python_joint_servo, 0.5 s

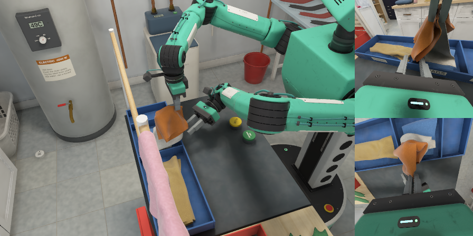R joints 112 23 -101 82 113 -87 57, 639 -73 200, -1 8 -100, 0 -100 -8, 4. L joints 107 -3 -119 104 44 -102 114, 612 -33 103, 88 33 -34, 24 -93 -27, 32. Torso joints 502. Base. Camera 828 675 923, -17 -68 -71, -96 29 -5
right.servo_j([1.955, 0.407, -1.766, 1.437, 1.972, -1.514, 0.996])
right.gripper.move(0.004)
left.servo_j([1.870, -0.046, -2.081, 1.820, 0.770, -1.784, 1.996])
left.gripper.move(0.032)
torso.move(0.502)
base.move(0.000, 0.000, 0.000)

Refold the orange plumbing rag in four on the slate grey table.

right.servo_j([1.953, 0.407, -1.767, 1.440, 1.969, -1.512, 0.997])
right.gripper.move(0.000)
left.servo_j([1.876, -0.047, -2.087, 1.817, 0.774, -1.774, 1.995])
torso.move(0.504)
